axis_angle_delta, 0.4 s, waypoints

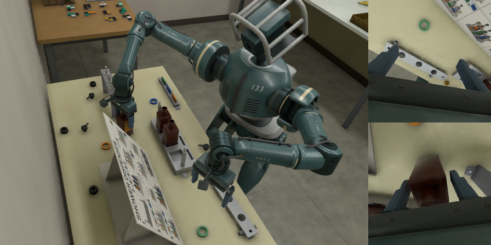R 436 -340 82, 0 0 -100, 1 -100 0, 74. L 522 179 209, 0 0 -100, 0 -100 0, 110. Base. Camera 1007 422 995, -57 -44 -69, -67 73 9

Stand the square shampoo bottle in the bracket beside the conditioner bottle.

right position: 0.0 -0.1 0.0; gripper: 4.6
left position: 0.0 0.0 0.0
base: 0.0 0.0 0.0
